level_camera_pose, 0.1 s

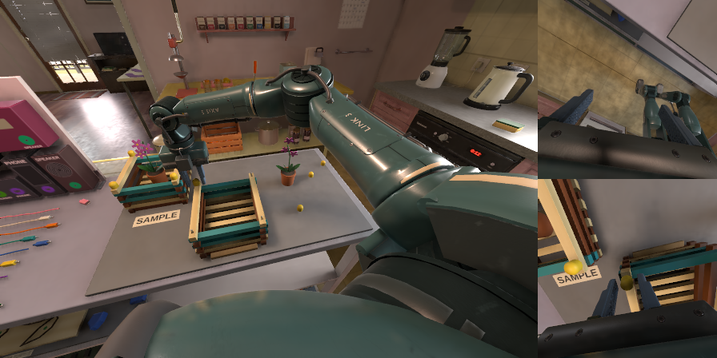R -221 374 393, 0 100 1, 97 0 23, 34. L -445 323 -41, 0 100 -1, 86 0 52, 110. Base. Head -31 43. Camera 513, 0 68 73, 100 0 0
R445594348500600501597500523034 L389581240500600499586500552110 B500500500 E500500

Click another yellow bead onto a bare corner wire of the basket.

R446590349500600500597500523034 E499500
